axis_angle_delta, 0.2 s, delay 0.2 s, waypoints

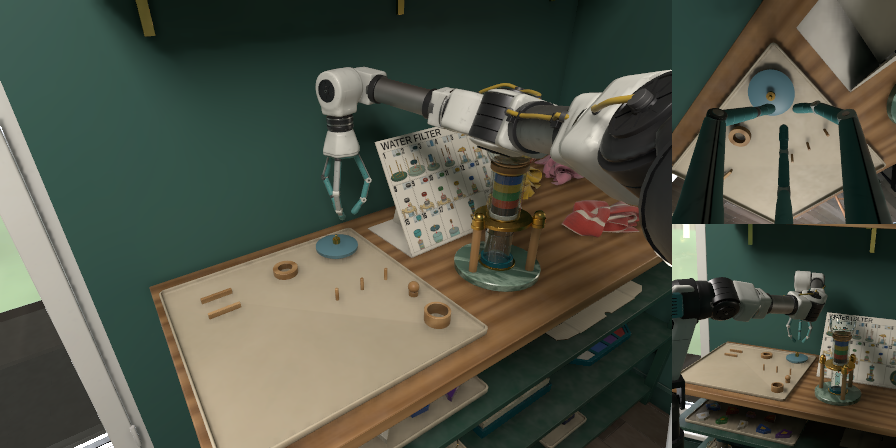R 445 -722 125, 0 2 -100, -85 52 1, 32, tips 0 -22 199, 19 11 199, -19 11 199. Base. Camera 225 164 575, 23 -85 -47, -97 -23 -6

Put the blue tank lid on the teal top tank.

position: 3.1 -1.0 -4.0; rotation: -0.96 -0.28 0.09 1.0; gripper: 3.2; thumb: 0.0 0.0 0.0; index: 0.0 0.0 0.0; middle: 0.0 0.0 0.0
base: 0.0 0.1 0.0
